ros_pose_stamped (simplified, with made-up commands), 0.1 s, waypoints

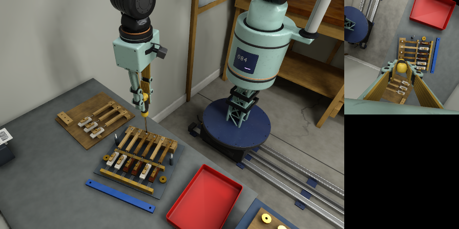R 819 -47 235, 0 0 -100, 96 27 0, 31. Base. Camera 1207 422 785, -53 -46 -72, -66 75 1
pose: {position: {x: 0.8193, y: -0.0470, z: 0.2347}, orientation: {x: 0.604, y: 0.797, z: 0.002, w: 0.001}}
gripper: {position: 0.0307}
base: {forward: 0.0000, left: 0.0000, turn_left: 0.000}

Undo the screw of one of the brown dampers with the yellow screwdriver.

pose: {position: {x: 0.8192, y: -0.0477, z: 0.2344}, orientation: {x: 0.785, y: 0.620, z: 0.002, w: 0.002}}
gripper: {position: 0.0217}
base: {forward: 0.0000, left: 0.0002, turn_left: 0.000}
